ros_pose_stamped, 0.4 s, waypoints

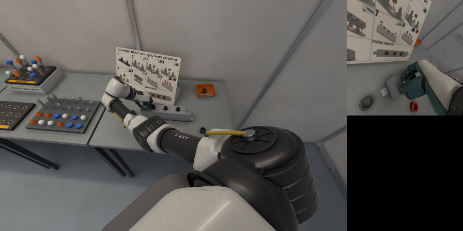R 570 -286 912, 0 -1 -100, -21 -98 1, 18, tips 16 29 124, 24 62 125, 6 62 125, -10 43 56, -22 42 51. Base. Head -41 53. Camera 49 -52 1539, 45 -40 -80, -66 -75 0
pose: {position: {x: 0.5696, y: -0.2858, z: 0.9117}, orientation: {x: 0.994, y: -0.106, z: 0.000, w: 0.003}}
gripper: {position: 0.0179}
thumb: {thumb_x: 0.0160, thumb_y: 0.0293, thumb_z: 0.1242}
index: {index_x: 0.0236, index_y: 0.0625, index_z: 0.1251}
middle: {middle_x: 0.0060, middle_y: 0.0618, middle_z: 0.1250}
ring: {ring_x: -0.0099, ring_y: 0.0432, ring_z: 0.0556}
little: {little_x: -0.0219, little_y: 0.0418, little_z: 0.0511}
base: {forward: 0.0000, left: 0.0000, turn_left: 0.000}
head: {pan: -0.719, tilt: 0.921}

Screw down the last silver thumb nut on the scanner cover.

pose: {position: {x: 0.5702, y: -0.2850, z: 0.9113}, orientation: {x: 0.997, y: 0.077, z: 0.000, w: 0.002}}
gripper: {position: 0.0264}
thumb: {thumb_x: 0.0160, thumb_y: 0.0241, thumb_z: 0.1247}
index: {index_x: 0.0238, index_y: 0.0668, index_z: 0.1254}
middle: {middle_x: 0.0060, middle_y: 0.0663, middle_z: 0.1255}
ring: {ring_x: -0.0100, ring_y: 0.0435, ring_z: 0.0554}
little: {little_x: -0.0215, little_y: 0.0418, little_z: 0.0512}
base: {forward: -0.0001, left: 0.0001, turn_left: 0.000}
